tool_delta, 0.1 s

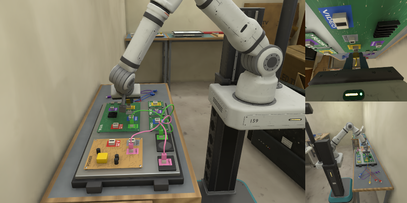R -108 385 877, -2 70 71, -100 2 -4, 19. Base. Camera 468, 0 41 91, 100 1 0

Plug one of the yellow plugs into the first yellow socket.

R502500503500500500481 B500500500
